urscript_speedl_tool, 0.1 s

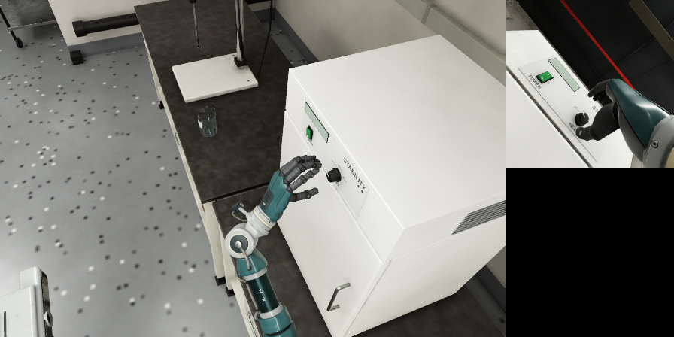R 140 694 552, 93 0 36, -12 -94 32, 70, tips 15 4 124, 21 90 126, 4 89 125, -12 90 122, -28 90 109. Camera 2266, 0 77 64, 100 0 0

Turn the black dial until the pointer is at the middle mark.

speedl(in_tool([-0.038, -0.016, 0.094, -0.10, -0.03, 0.05]), a=5)
rq_move(127)
set_thumb([0.001, 0.013, 0.000])
set_index([0.000, -0.020, 0.000])
set_middle([0.000, -0.026, 0.000])
set_ring([0.000, -0.024, 0.000])
set_little([0.001, -0.021, 0.008])
